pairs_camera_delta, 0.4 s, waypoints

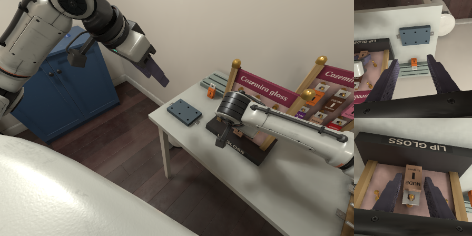R 238 37 589, 41 23 88, -69 -54 47, 46. L -61 -120 460, 36 27 89, -75 -49 45, 58. Base. Head 28 49. Camera 556, 0 -66 -75

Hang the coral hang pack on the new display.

R: position x=+0 y=+0 z=-1 | L: position x=+69 y=-15 z=+90 rotation rx=+3.3 ry=+3.6 rz=-0.3 | base forward=+0 left=+0 turn_left=+0.0
